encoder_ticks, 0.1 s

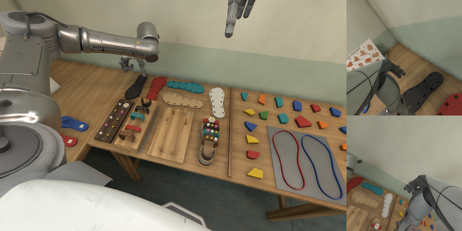R joints 111 35 -60 90 -102 101 -104, 545 69 437, 0 0 -100, 100 0 0, 104, tips 9 -10 133, 25 112 135, 7 113 135, -11 113 131. L joints 72 70 -84 100 65 -100 140, 642 482 110, 0 1 -100, 5 -100 -1, 94, tips 10 3 134, 26 -106 136, 6 -108 135, -11 -43 72. Torso joints 697. Base. Head 24 52. Camera 124 33 577, 56 25 -79, 41 -91 0
3312,2444,1369,3071,887,3203,868,104,9,-10,133,25,112,135,7,113,135,-11,113,131,2865,2844,1091,3187,2789,914,3638,94,10,3,134,26,-106,136,6,-108,135,-11,-43,72,697,0,0,2048,2323,2636

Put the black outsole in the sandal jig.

3312,2445,1369,3072,887,3203,869,104,9,-10,133,25,112,135,7,113,135,-11,113,131,2842,2803,1066,3104,2785,940,3664,88,11,1,134,26,-104,136,6,-104,135,-11,-43,72,697,0,0,2048,2324,2636
